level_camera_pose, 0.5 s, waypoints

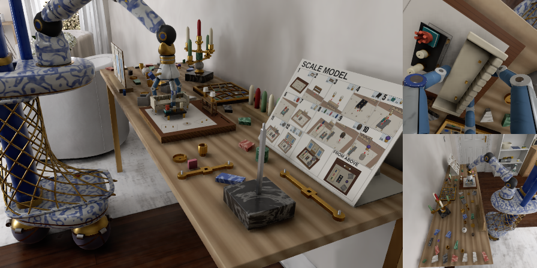R -131 404 1259, 0 100 -1, -39 0 92, 75, tips 0 -48 147, 38 22 147, -38 23 146. Base. Camera 1231, 0 40 92, 100 0 0
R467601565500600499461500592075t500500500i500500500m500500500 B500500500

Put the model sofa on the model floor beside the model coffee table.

R467601565500600499461500592060t500506500i499497499m502497500
